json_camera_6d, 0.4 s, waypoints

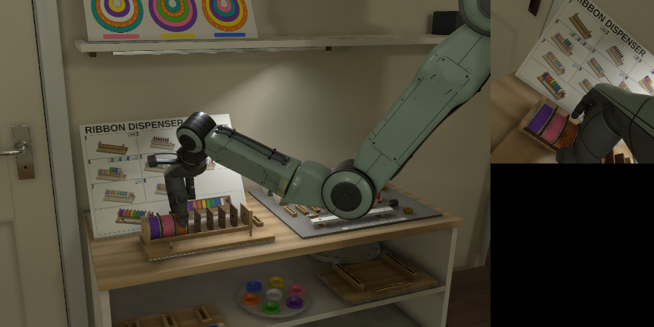R -164 124 1250, 0 96 28, -35 -26 90, 41, tips 19 14 149, 20 97 150, 8 52 89, -13 48 79. Base. Camera 542, 0 -96 -28
{"arm": {"position": [-0.164, 0.124, 1.250], "rotation": [-0.936, 0.095, -0.338, -0.351, -0.263, 0.899], "gripper": 0.041, "thumb": [0.019, 0.014, 0.149], "index": [0.020, 0.097, 0.150], "middle": [0.008, 0.052, 0.089], "ring": [-0.013, 0.048, 0.079]}, "base": [0.000, 0.000, 0.000]}

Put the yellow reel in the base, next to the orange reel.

{"arm": {"position": [-0.130, 0.084, 1.261], "rotation": [-0.936, 0.093, -0.339, -0.351, -0.265, 0.898], "gripper": 0.042, "thumb": [0.020, 0.014, 0.149], "index": [0.020, 0.098, 0.150], "middle": [0.008, 0.052, 0.090], "ring": [-0.013, 0.048, 0.079]}, "base": [0.000, 0.000, -0.001]}
